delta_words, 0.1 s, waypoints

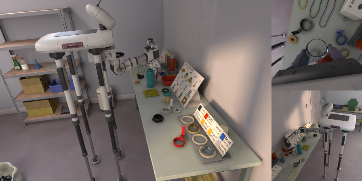R 103 663 1953, -6 100 7, 74 0 67, 75. Base. Camera 1669, -4 46 89, 100 8 0

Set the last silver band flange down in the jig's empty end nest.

R right 21 up 18 near 82 tipnear 1 cw 9 close 3 B500501500
